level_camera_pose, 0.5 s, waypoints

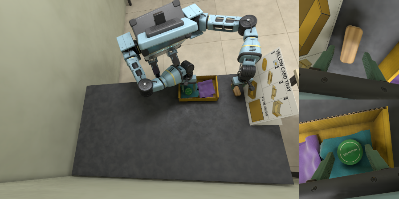R 44 1185 521, 2 92 -40, -100 1 -1, 68. L 376 1161 504, 0 100 0, -99 0 -16, 62. Base. Camera 2036, -20 91 36, 98 21 0
R511796380502592460400501499068 L594790376500600500401500484062 B500500500

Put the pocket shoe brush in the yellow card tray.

R503784383507596473400507500065 L594800376500600500401500483065 B499500500
